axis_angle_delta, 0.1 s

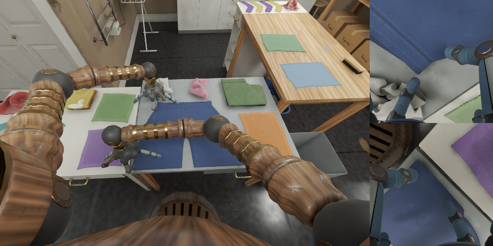R 357 316 848, 0 0 -100, 99 14 0, 69, tips 0 -44 179, 146 0 157, 0 44 179, -146 0 157. L 751 260 846, -1 0 -100, -100 -5 1, 70, tips 0 44 179, 146 0 158, 0 -45 178, -146 0 157. Base. Head 5 58. Camera 106 10 1672, 52 4 -85, 9 -100 0

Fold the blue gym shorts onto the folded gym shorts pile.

right position: 0.3 -0.2 -1.5; rotation: -0.02 0.10 -0.99 0.2; gripper: 7.0; thumb: 0.0 0.0 0.0; index: 0.1 0.0 0.0; middle: 0.0 0.1 0.0; ring: -0.1 0.0 0.0
left position: -0.2 -0.4 -1.3; rotation: 0.00 -0.17 -0.99 2.5; gripper: 7.0; thumb: 0.0 0.0 0.0; index: 0.0 0.0 0.0; middle: 0.0 0.0 0.0; ring: 0.0 0.0 0.0
base: 0.0 0.0 0.0
head: -0.1 0.0
